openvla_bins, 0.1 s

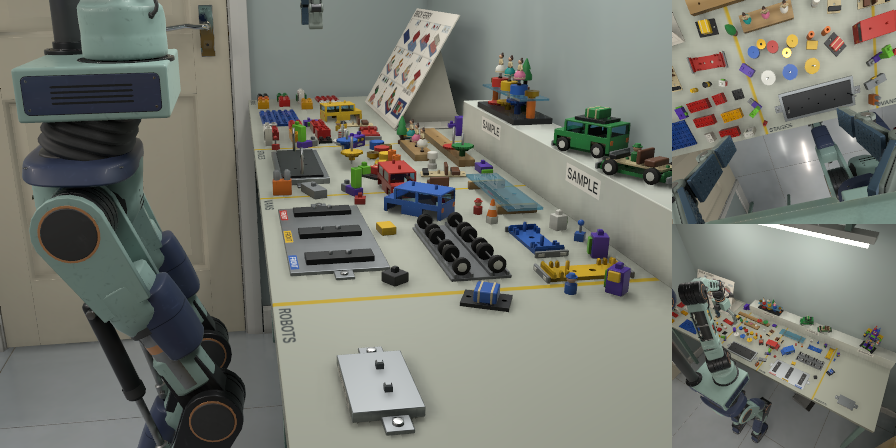R -48 -385 1443, 1 95 31, 14 31 -94, 138. Base. Camera 349, -1 -95 -32

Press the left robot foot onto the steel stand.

128 128 128 128 128 128 255 132 132 128
